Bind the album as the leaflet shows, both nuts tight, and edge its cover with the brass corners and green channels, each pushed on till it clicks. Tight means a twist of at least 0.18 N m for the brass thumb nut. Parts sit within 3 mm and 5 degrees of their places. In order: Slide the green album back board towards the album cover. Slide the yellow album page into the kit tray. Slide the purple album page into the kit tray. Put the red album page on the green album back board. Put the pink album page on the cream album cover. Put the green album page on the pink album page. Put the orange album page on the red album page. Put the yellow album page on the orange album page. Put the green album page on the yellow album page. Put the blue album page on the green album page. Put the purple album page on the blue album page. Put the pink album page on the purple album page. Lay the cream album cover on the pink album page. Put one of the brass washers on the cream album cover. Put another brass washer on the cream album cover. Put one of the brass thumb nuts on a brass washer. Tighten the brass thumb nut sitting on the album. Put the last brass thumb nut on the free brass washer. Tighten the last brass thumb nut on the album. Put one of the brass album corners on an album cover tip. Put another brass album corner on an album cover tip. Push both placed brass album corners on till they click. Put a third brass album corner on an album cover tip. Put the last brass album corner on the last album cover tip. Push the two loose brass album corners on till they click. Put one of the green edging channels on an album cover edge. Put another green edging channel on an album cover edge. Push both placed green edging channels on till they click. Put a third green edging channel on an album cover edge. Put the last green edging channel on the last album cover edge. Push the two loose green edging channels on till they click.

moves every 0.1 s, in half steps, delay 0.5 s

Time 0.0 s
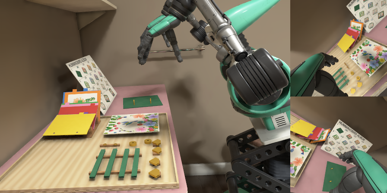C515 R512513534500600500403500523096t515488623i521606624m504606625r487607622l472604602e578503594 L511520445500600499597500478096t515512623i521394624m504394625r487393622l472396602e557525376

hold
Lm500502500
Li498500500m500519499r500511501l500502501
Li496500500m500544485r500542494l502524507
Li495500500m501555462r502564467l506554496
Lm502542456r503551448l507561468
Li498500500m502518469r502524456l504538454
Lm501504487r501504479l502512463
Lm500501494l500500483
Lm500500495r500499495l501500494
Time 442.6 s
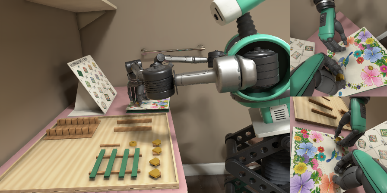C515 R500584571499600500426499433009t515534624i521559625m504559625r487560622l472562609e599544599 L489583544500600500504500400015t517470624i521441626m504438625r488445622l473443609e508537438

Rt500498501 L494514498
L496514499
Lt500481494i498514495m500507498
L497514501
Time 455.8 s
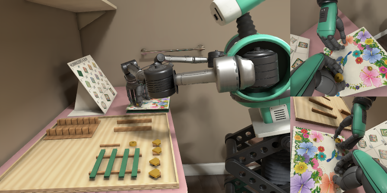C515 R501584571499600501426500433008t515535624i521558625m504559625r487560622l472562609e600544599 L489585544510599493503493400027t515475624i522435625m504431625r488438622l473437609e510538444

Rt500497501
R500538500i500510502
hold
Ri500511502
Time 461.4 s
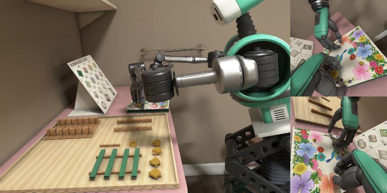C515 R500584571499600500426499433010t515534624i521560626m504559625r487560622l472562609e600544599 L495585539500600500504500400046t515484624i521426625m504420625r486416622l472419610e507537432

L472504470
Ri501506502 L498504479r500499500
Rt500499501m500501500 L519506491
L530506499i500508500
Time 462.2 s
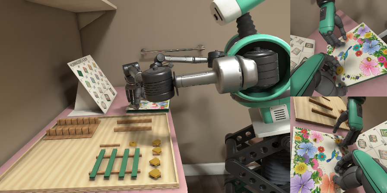C515 R501584571499600500426499433010t515534624i521561625m504559625r487560622l472562609e600544599 L487585539500600500504500400050t515484624i521416626m504422625r487422622l472419610e507538433

Rm500499500 L493504529m500502500r502508499
L452504525m500498500r501506499
L429504511r500501500e504498526
L451506503
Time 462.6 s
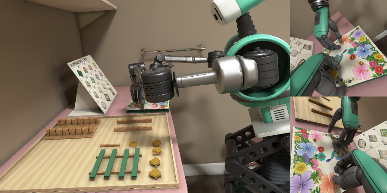C515 R500584571499600500426499433011t515534625i521560626m504560625r487560622l472562609e599544599 L495585539500600500504500400047t515484624i521425625m504420625r486416622l472419610e507538432

Lr500498500
L497504503r500499500
hold
L494504498
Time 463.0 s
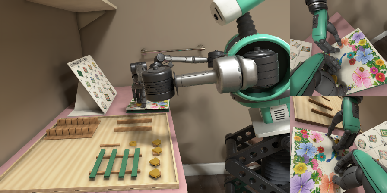C515 R500584570499600500426499433010t515534625i521560626m504559625r487560622l472562609e599544599 L492585543500600500504500400046t515484624i521423625m504424625r488423621l472419610e508538436

L491504482
L493504470
L509504480
Rt500500499 L523504495
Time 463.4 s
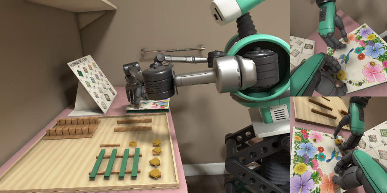C515 R500584570499600500426499433010t515534625i521560626m504559625r487560622l472562609e599544599 L487586543500600500504500400047t515484624i521423625m504422625r488422621l472419610e508538438

L531504501i500508500
L535504501i500508500
Rt500501500 L537506501i500506500m501506500
Rt500502500 L534506506i500501500m501509499
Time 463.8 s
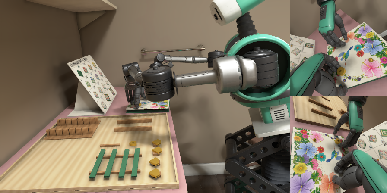C515 R500584570499600500426499433010t515534625i521560626m504559625r487560622l472562609e599544599 L486585539500600500504500400050t515484624i521417626m504422625r488422621l472419610e507538433

L519506521i500499500m501508499
L494504532i500498500m500502500r501507500e503494530
Rt500502500i500507501 L459502525m500499500r501505500e504496533
L437502507r500501500e504500520
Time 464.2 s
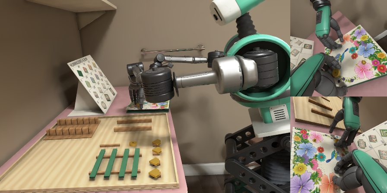C515 R500584570499600500426499433011t515533624i521559625m504559625r487560622l472562609e599544599 L492585539500600500504500400050t515484624i521423626m503416626r487421621l472419610e507538432

Rt500502500 L445504483m500498500r500499500
L472504470
Ri500505502m500501500 L500504479
L519504493
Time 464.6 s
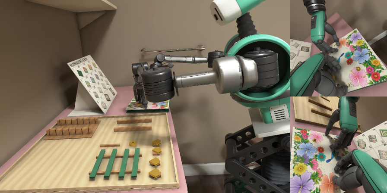C515 R500584570498600500426499433011t515533624i521559625m504559625r487560622l472562609e600544599 L495586543500600500504500400046t515484624i521423626m504424625r487422622l472419610e508537436

L530506499i500507499
Rt501502501i500505502 L535506501i500508499
L539506502i500506499m501507499
Ri500505502 L534504506i500501500m501509499
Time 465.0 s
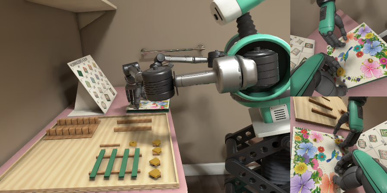C515 R501584571499600500426499433010t515534624i521561625m504559625r487560622l472562609e600544599 L487585540500600500504500400049t515484624i521417626m504422625r488422622l472419610e507538434

L519506521i500498501m500507499
Ri500504501 L492504531m500501500r502507499
L457504524m500499500r501505499e504496533
L437504507m500498500r500501500
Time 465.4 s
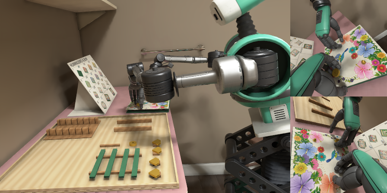C515 R500584570499600500426499433011t515534624i521560625m504560625r487560622l472562609e600544599 L492585539500600500504500400050t515484624i521423625m503416626r487421622l472419610e507538432

Rt501500499 L447504483
L472504470
L498502479r500499500
Ri501504501 L519504493i500503499
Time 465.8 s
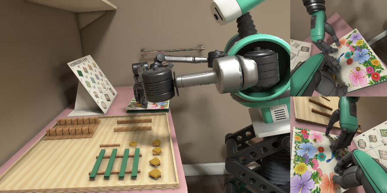C515 R501584570499600500426499433010t515535625i521560626m504560625r487560622l472562609e599544599 L496586542500600500504500400046t515484624i521423626m504424625r488421622l472419610e508538435

L531504501i500507499
L537504501i501508499
Rt501502500 L537506501i500506500m501506500
L534506506i500501500m501508499
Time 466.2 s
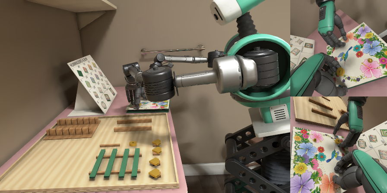C515 R500584570499600500426499433011t515534624i521560625m504560625r487560622l472562609e599544599 L487586540500600500503500400048t515484624i521419626m504423625r488422622l472419610e508538435

L519506521i500499500m501507499r501505500e501492517
L495504530i500498500m500502500r501507500
Ri500504502 L459502525m500499500
L439504508r500501500
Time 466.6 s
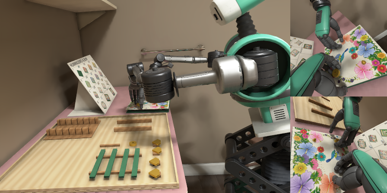C515 R500584571499600500426499433011t515534624i521560625m504560625r487560622l472562609e599544599 L493585539500600500504500400049t515484624i521423625m503417626r487419622l472419610e507538432

L447504483r500499500
L470504468m500499500
Rt501503500 L499504477
L521504494
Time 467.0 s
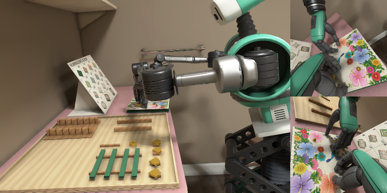C515 R500584570499600500426499433011t515534624i521560625m504560625r487560622l472562609e599544599 L496586542500600500504500400045t515484624i521423625m504424625r488422622l472419610e508537435

Ri500505501 L531504501i500508500
L535506501i500508500
L537506501i500506500m501506499e497492491
L534506506i500501500m501509499
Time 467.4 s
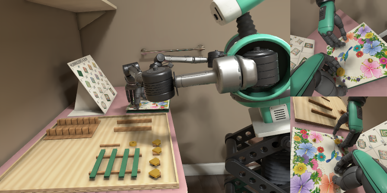C515 R500584570499600500426499433011t515533624i521559626m504560625r487560622l472562609e599544599 L486586540500600500503500400048t515484624i521419625m504423625r488422622l472419610e508538435

L519506521i500498500m500508499
L494504532m500502500r502507499
Ri500503501 L459504525m500499500r501505499
L437504507m500497500r500501500
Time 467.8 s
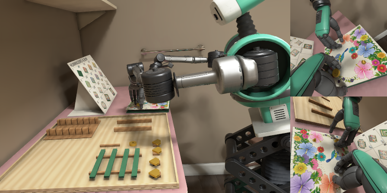C515 R500584571499600500426499433010t515534624i521560626m504560625r487560622l472562609e600544599 L492585539500600500504500400050t515484624i521423625m503416626r487421622l472419610e507538432

L447504481r499499500
L472504470
L500502479r500499500
L519504493
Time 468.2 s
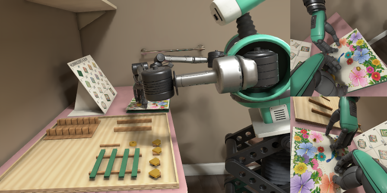C515 R500584570499600500426499433010t515534624i521560625m504560625r487560622l472562609e599544599 L495586543500600500504500400046t515484624i521423625m504425625r488422621l472419610e508538437

L529504501i500507500e497492489
Rt501501500i500502501 L535504501i500508499m500503500e499490491
L539506502i500506499m501506500
L534506506i500501500m501509499
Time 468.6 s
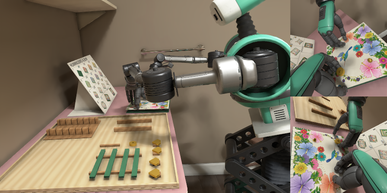C515 R500584570499600500426499433010t515534624i521560625m504560625r487560622l472562609e599544599 L487586539500600500503500400050t515484624i521417626m504422625r487422621l472419610e507539434

L519506521i500498500m501508499r501505500
L492504531m500502500r501507500
L452502525i500499500m500499500r501505500
L431504512m500498500r500501500
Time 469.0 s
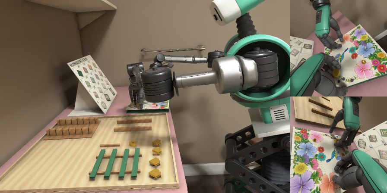C515 R500584570499600500426499433010t515534624i521560625m504560625r487560622l472562609e599544599 L493585539500600500504500400049t515484624i521424625m503416626r487419622l472419610e507537432

L451504503m500498500r500499500
hold
hold
L494504486
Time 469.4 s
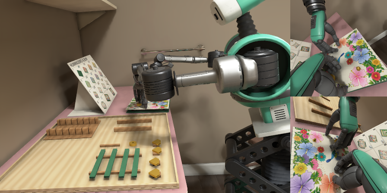C515 R500584570499600500426499433010t515534625i521560625m504560625r487560622l472562609e599544599 L495586543500600500504500400046t515484624i521423625m504424625r487422622l472419610e508538437

L491504468
L504504474
Rt502502500 L519504491e496494480
L531506501i500507500e497492489
